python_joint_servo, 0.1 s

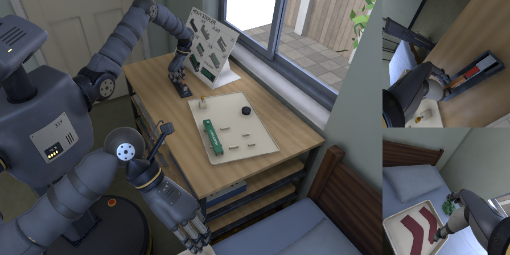R joints 98 18 -68 84 61 -98 59, 610 -37 309, 0 0 -100, 100 0 0, 96, tips 15 -12 123, 21 106 124, 4 106 125, -13 107 122, -28 104 102. L joints 0 121 -87 74 -8 70 -31, 76 708 65, 28 13 -95, 53 81 26, 8, tips 15 -35 124, 23 -58 126, 6 -58 125, -10 -43 56, -22 -42 51. Torso joints 604. Base. Camera 806 -273 880, -41 60 -69, 84 54 -3
right.servo_j([1.707, 0.311, -1.194, 1.470, 1.065, -1.707, 1.031])
right.gripper.move(0.096)
right.move_thumb(0.015, -0.012, 0.123)
right.move_index(0.021, 0.106, 0.124)
right.move_middle(0.004, 0.106, 0.125)
right.move_ring(-0.013, 0.107, 0.122)
right.move_little(-0.028, 0.104, 0.102)
left.servo_j([0.004, 2.114, -1.511, 1.295, -0.147, 1.223, -0.532])
left.gripper.move(0.008)
left.move_thumb(0.015, -0.035, 0.124)
left.move_index(0.023, -0.058, 0.126)
left.move_middle(0.006, -0.058, 0.125)
left.move_ring(-0.010, -0.043, 0.056)
left.move_little(-0.022, -0.042, 0.051)
torso.move(0.604)
base.move(0.000, 0.000, 0.000)

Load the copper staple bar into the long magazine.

right.servo_j([1.707, 0.309, -1.195, 1.468, 1.065, -1.707, 1.031])
left.servo_j([-0.015, 2.087, -1.493, 1.248, -0.162, 1.282, -0.528])
left.gripper.move(0.000)
left.move_thumb(0.017, -0.048, 0.120)
left.move_index(0.022, -0.050, 0.123)
left.move_middle(0.006, -0.052, 0.123)
left.move_little(-0.021, -0.041, 0.051)
